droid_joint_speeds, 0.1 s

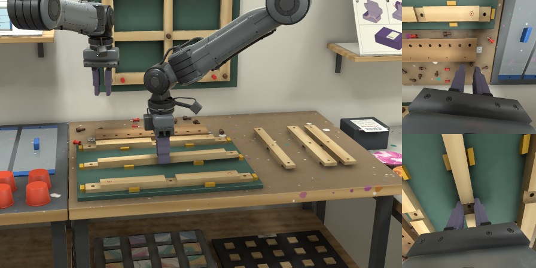R joints -15 21 -57 87 6 -63 -29, 123 -86 31, 0 -2 -100, -99 11 0, 26. L joints 4 -4 -32 78 6 -84 9, 394 24 142, -1 0 -100, 29 96 0, 22. Torso joints 785. Base. Camera -1294 260 608, 90 -28 -33, -30 -95 2

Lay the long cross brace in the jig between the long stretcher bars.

[0.01, -0.02, 0.00, -0.02, -0.01, 0.02, 0.00, 1.00, 0.00, 0.00, 0.00, 0.00, 0.00, 0.00, 0.00, 0.77, 0.000, 0.000, 0.000, 0.00]
